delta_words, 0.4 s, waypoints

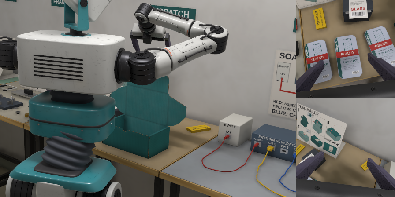R 38 311 1794, 18 70 69, 97 0 -25, 128. L -361 574 1826, 26 91 31, 76 0 -65, 128. Base. Camera 1495, 1 28 96, 100 -5 0

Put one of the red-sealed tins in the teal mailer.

R right 0 L right 20 down 95 away 16 ccw 1 B500500500
